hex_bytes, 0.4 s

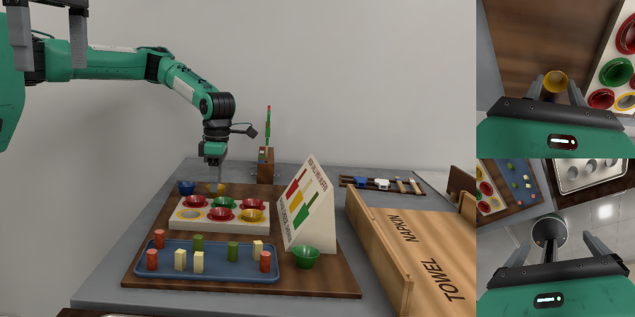R -246 20 566, 0 100 0, -18 0 -98, 110. L -47 341 1034, 0 100 0, -9 0 -100, 50. Base. Camera 386, 1 25 97, 100 -4 0

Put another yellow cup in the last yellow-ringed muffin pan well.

8008008008008008000007CD9186057FC8007D5921800800800
